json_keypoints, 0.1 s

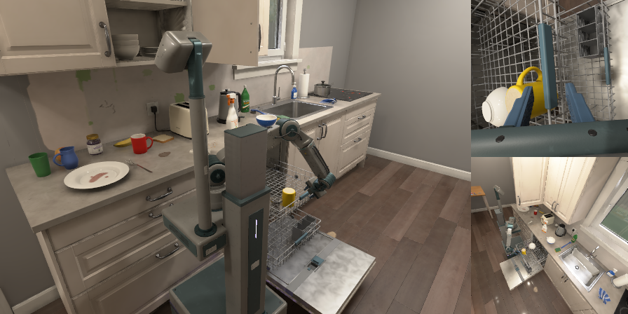R -67 -574 684, 61 -31 -73, -78 -5 -63, 41. Base. Camera -805 620 1508, 69 -60 -40, -66 -75 -1
{"arm": {"points": [-139.9, -537.2, 771.9, -42.8, -573.0, 703.7, -90.4, -575.8, 665.1]}, "base": [0.0, 0.0, 0.000]}

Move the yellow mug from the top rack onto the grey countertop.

{"arm": {"points": [-110.1, -534.8, 808.0, -7.7, -560.3, 731.7, -95.7, -562.5, 681.6]}}
